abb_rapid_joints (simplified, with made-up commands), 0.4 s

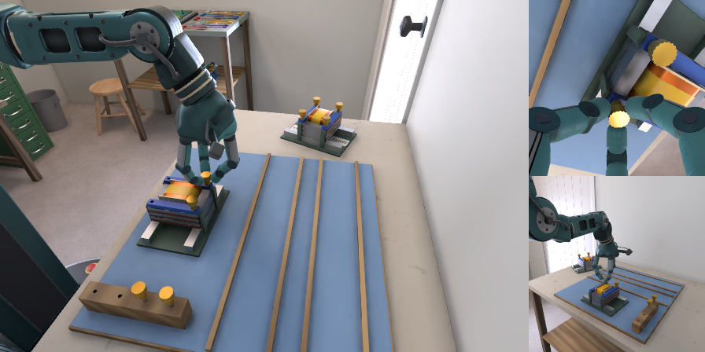R joints -14 23 67 -7 -60 -166, 536 103 103, -14 0 -99, -99 -3 14, 16, tips 0 -15 153, 15 9 153, -14 8 153. Torso joints 837. Base. Camera 757 -287 455, -21 74 -64, 97 25 -3
MoveAbsJ [-13.6,23.4,67.5,-7.0,-59.6,-166.4], v10, fine, tool0;
g_MoveTo 16.2;
Set_thumb [0.0,-15.2,152.8];
Set_index [15.0,8.7,153.1];
Set_middle [-14.4,8.3,152.9];
Set_torso [837.3];
Set_base [0.0,0.0,0.0];

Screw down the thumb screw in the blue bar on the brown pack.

MoveAbsJ [-15.8,25.0,64.6,-22.2,-66.2,-135.0], v200, fine, tool0;
g_MoveTo 0.6;
Set_thumb [0.0,-14.8,152.9];
Set_index [12.0,6.7,152.1];
Set_middle [-11.5,6.4,151.9];
Set_base [0.1,0.0,0.0];
